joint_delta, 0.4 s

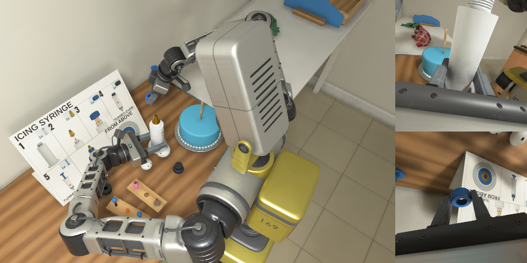R joints 120 52 -123 112 -90 54 -146, 488 -194 1056, 38 18 -91, -44 90 0, 37. L joints 75 26 -103 81 -3 61 -113, 366 -67 1027, -49 -87 -5, -87 49 0, 45. Torso joints 470. Base. Camera -20 452 1915, 26 -55 -79, -86 -50 6

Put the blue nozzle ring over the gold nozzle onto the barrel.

R608459561585607596569463 L499500500500500500500490 B500500500
